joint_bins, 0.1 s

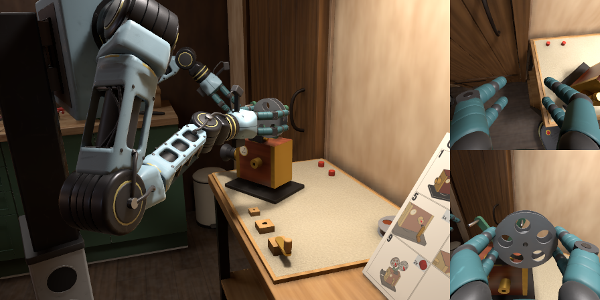R joints -33 23 -26 138 -57 -24 148, 419 -105 240, 97 24 -6, 24 -97 1, 86, tips 19 -50 131, 19 52 132, -19 52 132, -19 -51 132. L joints 12 41 -12 121 44 -75 96, 521 222 209, 58 -28 -76, -42 -91 1, 57, tips 19 37 131, 19 -37 131, -19 -37 131, -19 37 131. Torso joints 826. Base. Camera -142 -835 456, 49 82 -31, 85 -52 -5

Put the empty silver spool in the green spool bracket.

131 126 128 127 133 128 122 161 128 128 128 128 128 128 128 128 128 128 128 128 128 128 128 128 128 128 128 132 128 128 128 128 128 128 128 128 128 128 128 128 128 128 128 128
